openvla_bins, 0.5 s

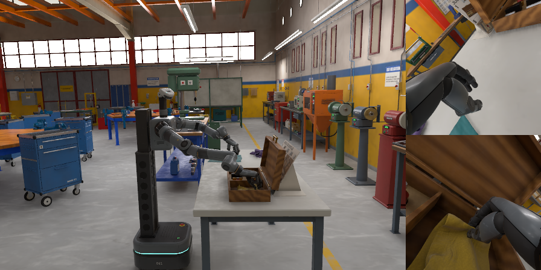R 322 311 1785, 38 92 7, 91 -35 -24, 0, tips 15 37 124, 24 53 126, 6 53 126, -14 43 56. L 253 162 2507, 7 99 12, -83 -1 55, 30, tips 17 -24 123, 26 -70 124, 6 -70 125, -13 -40 66. Base. Camera 1429, -3 -99 -15

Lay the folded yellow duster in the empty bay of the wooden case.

128 128 128 128 128 128 71 126 94 138 130 153 133 128 152 133 128 126 137 128 128 128 128 128 128 79 128 128 128 128 128 128 128 128 128 128 128 128 128 128 128
